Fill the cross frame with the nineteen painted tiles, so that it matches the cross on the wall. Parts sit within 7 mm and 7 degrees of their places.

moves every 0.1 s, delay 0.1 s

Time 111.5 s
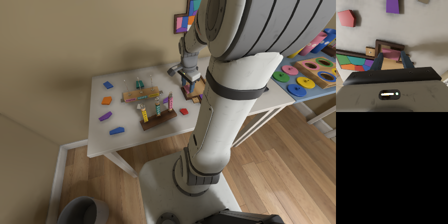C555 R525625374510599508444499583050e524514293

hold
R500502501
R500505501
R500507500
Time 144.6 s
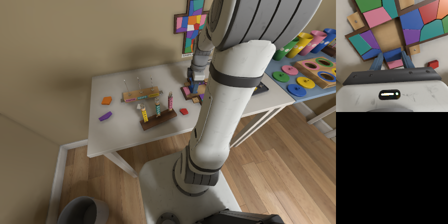C555 R533628377500600501503501400051e527516301

hold
hold
R500500500500500500510
R500500500500500500507
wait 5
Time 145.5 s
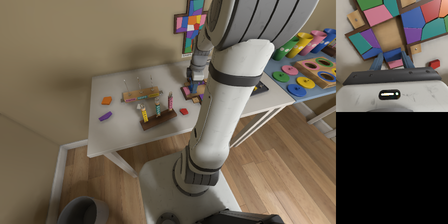C555 R532628377500600501503501400053e527516301

hold
R500497500
R499492500
R491484497500498500479
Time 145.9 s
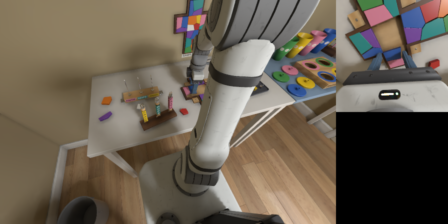C555 R532628377500600501503501400058e526516301

R478476491500494500500
R463476484500491500500
R451482479500490500500
R444489477500489500500
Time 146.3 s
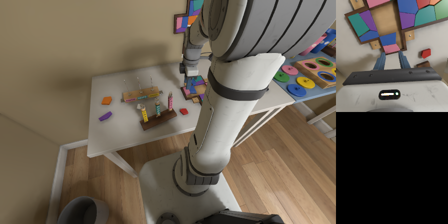C555 R521618373501600501512501401037e524514293

R442494476500488501500
R442498476499488501500
R441499476499489501500
R440500476500489501500
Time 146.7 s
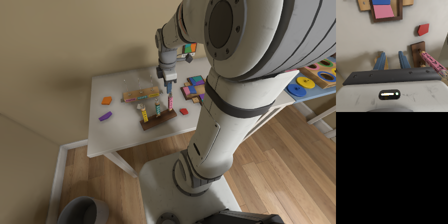C555 R495616363500600501529501404037e522513284

R441500476500488501500
R441501476499488500500
R441501476499489500500
R440501476500489501500
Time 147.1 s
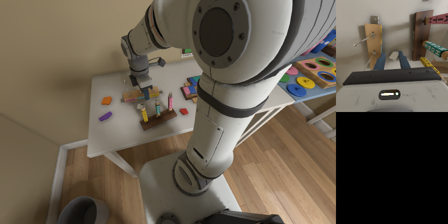C555 R470616352501600501545501411037e519513284

R441501476500489501500
R441502476499488501500
R440504476499488501500
R444510478500489501500
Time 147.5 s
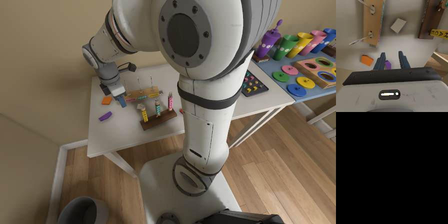C555 R444616341500600501560501420037e510514288

R451517481500490501500
R465520486499493501500
R482517493499496501500
R495511498
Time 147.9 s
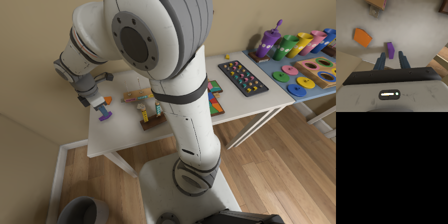C555 R426623334500600501570500428037e497518292

hold
R500501500500500500500
hold
hold
R501508501
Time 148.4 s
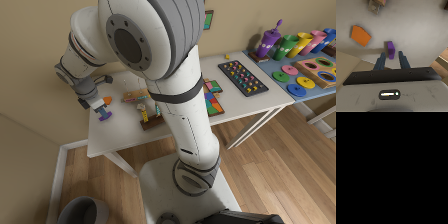C555 R426625334500600501570501429037e495518293

R501514501500501500500
R500514501
R500509500
hold
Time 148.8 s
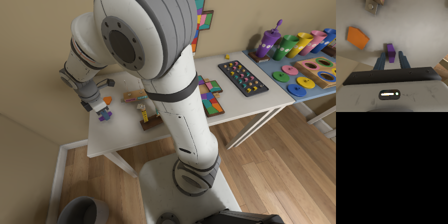C555 R426630334500600500570501428037e493519294

R501501500
R501500500500501500479
hold
R500500499500500500500
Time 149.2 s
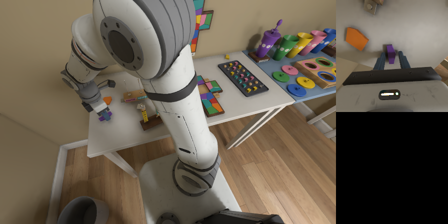C555 R426631334500600501569501428037e493519295

hold
hold
hold
R500500500500500500493
R500500500500500500504
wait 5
R500494501500499500500
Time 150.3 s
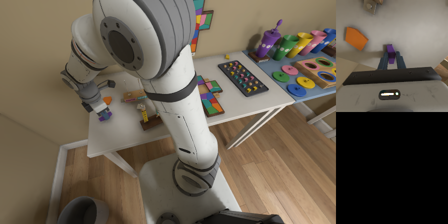C555 R426631334500600501569501428022e493519294

R502488502500496500500
R513481506500487500500
R525478512500478500500
R537480517500471500500
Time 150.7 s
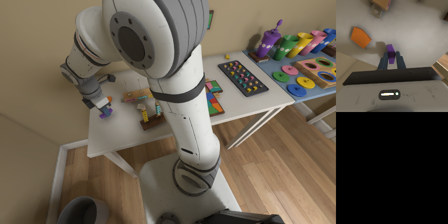C555 R430625336499600501579501438022e496518293

R544485521500466500500
R547490523501464500500
R549494523501464499500
R550496522501464499500
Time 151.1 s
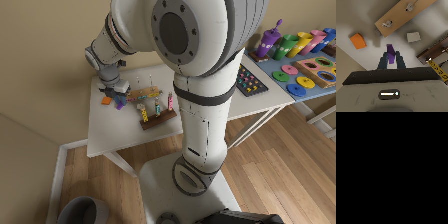C555 R449619345499600501599501484022e508515290

R550497522500464499500
R550497521500464499500
R551497519501464499500
R552498517501464499500
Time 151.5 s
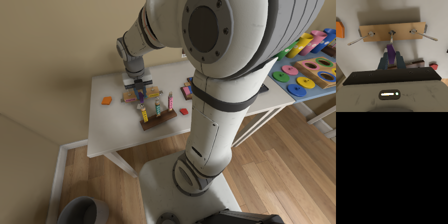C555 R471617354499600500593501537022e516513287

R552498516501464499500
R552499515500464499500
R553499513500464499500
R554500512501464499500
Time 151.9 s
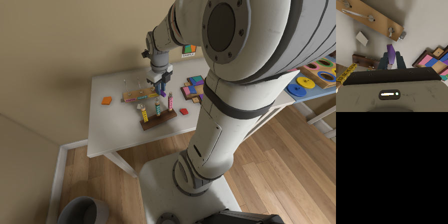C555 R493617361499600500560500580022e521513284

R554501511501464499500
R554504510500464499500
R552507510500464499500
R546512509501467499500
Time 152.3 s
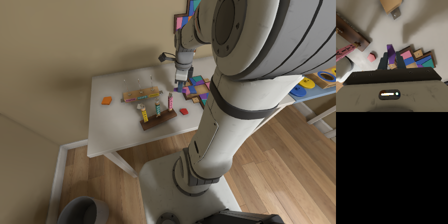C555 R517618365499600500510500599022e524513284

R538517507501471499500
R524517504500481499500
R510514502500490499500
R502507501
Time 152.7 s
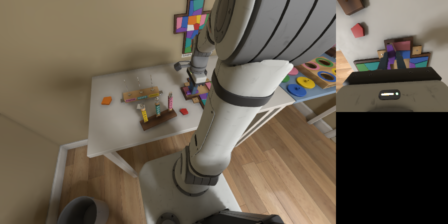C555 R530624368500600500475500597022e525513289

hold
R500500500
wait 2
R500501500
R500503500500499500500
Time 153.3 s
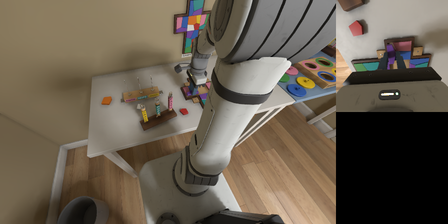C555 R531625368500600501473499596022e525514291

R500504501
R500504501
R500505500
R500505500
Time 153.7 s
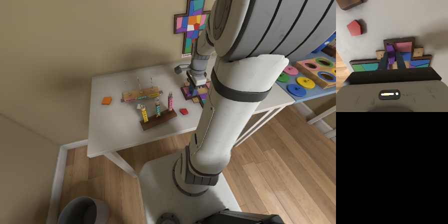C555 R531627368500600501472499596022e526514292

R499503500
R498501499
hold
hold
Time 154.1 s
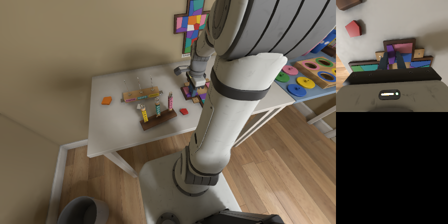C555 R530628368500600501472499596022e525514293

R499500500500500500510
R499500500500500500507
hold
hold
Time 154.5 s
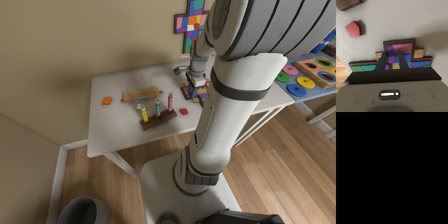C555 R530628368501600501472499596032e525514292

hold
R500495500500501500500
R497490499500503500528
R486487498500512500500
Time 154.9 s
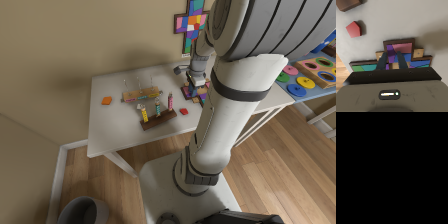C555 R530627368501600501473499596029e525514292

R473487497500523500500
R462491496500532501500
R456495494500536501500
R454499493500538500500
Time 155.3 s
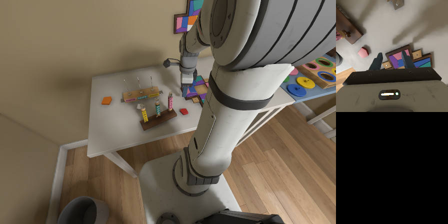C555 R517622366500600501511499599057e524513288

R453500491500538500500
R454500489500539501500
R455500486500539501500
R456500482499538501500
